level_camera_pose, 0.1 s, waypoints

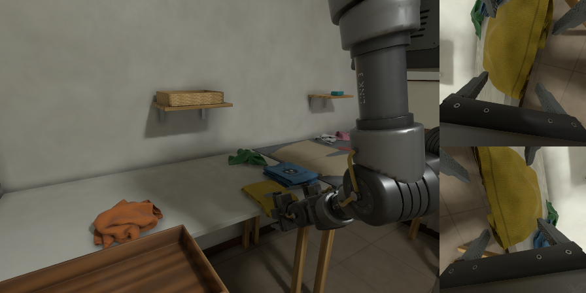R 292 473 793, -56 48 67, -21 -87 44, 100. L 191 472 737, -29 49 82, 22 87 -44, 100. Base. Camera 1234, 0 29 96, 100 0 0
R573618448444548567479413544100 L548618434471549582522587456100 B500500500

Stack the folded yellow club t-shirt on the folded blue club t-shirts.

R571618452444547568479413544100 L546618438471548583521587456097 B500500499
